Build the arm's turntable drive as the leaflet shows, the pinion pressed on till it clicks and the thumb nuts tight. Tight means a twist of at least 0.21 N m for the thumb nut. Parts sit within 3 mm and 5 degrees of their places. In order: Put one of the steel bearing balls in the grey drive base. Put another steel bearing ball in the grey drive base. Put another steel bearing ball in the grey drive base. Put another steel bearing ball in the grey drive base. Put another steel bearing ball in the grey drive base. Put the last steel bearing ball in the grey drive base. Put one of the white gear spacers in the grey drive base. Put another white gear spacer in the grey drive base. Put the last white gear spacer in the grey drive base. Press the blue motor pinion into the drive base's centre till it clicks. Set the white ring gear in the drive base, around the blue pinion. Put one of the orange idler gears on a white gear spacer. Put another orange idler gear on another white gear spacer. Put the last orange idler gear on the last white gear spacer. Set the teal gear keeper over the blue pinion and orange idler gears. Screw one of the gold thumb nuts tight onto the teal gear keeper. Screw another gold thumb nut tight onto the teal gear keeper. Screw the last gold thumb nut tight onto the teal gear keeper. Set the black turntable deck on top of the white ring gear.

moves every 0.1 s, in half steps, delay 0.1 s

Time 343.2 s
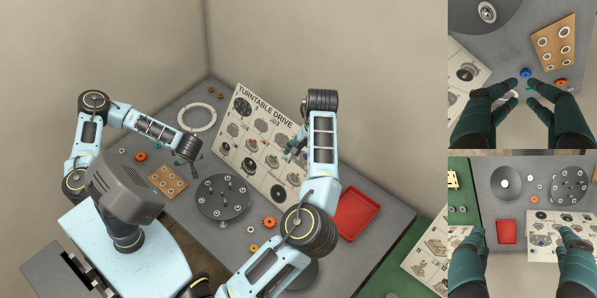C552 R551732419500600500429500571112t519434631i519566631m481566631r481434631e536691345 L455794473484586549405501468014t519515631i519485631m481485631r481515631e393724464

L372522552490472497500
L374526554490472497500
L375530552491472495500
L375530552491472495500
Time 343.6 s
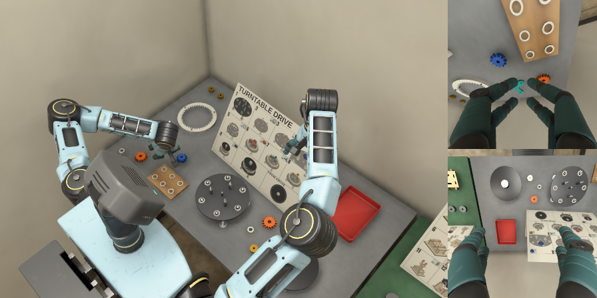C552 R551732419500600500429500571112t519434631i519566631m481566631r481434631e536691345 L431798485478589540413500451014t519515631i519485631m481485631r481515631e368727455

L375530552491474493500
L375532552491474493500
L375532552493474492500
L379530550492476494500e461508456
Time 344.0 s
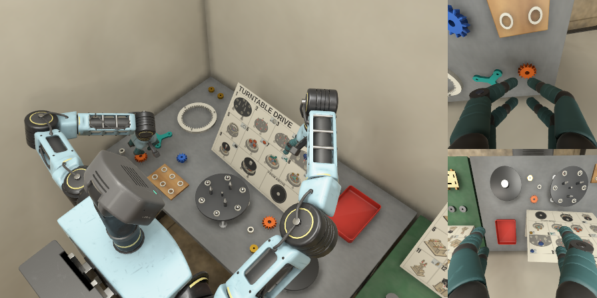C552 R551732419500600500429500571112t519434631i519566631m481566631r481434631e536691345 L412803493476592531420500440014t519515631i519485631m481485631r481515631e358728448

L383528548494478495500e469512465
L398526542495484496500
L417526534
L443524521
